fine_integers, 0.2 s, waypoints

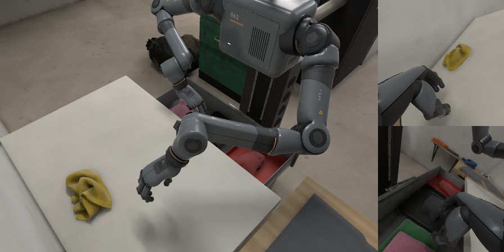R 271 -106 114, -11 1 -99, -2 100 1, 50, tips 17 14 124, 27 80 125, 6 80 125, -16 80 121. L 661 125 235, 1 -1 -100, -94 34 -1, 40, tips 17 -18 123, 26 -75 124, 6 -75 124, -15 -76 121. Base. Camera 872 490 953, -46 -49 -74, -73 69 0
27080,-10561,11369,366,-30278,-110,4975,1661,1375,12385,2652,7961,12480,560,8040,12481,-1556,8013,12111,66052,12535,23515,-18027,25720,-131,4003,1689,-1828,12322,2607,-7466,12433,560,-7497,12438,-1516,-7577,12123,0,0,0

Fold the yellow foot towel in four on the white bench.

27753,-9965,12563,366,-30342,-101,4918,1675,1417,12383,2694,7940,12481,560,7961,12473,-1599,7991,12113,66084,12564,23479,-18102,25688,-128,4022,1687,-1883,12332,2617,-7472,12431,560,-7448,12438,-1532,-7655,12119,2,-1,4
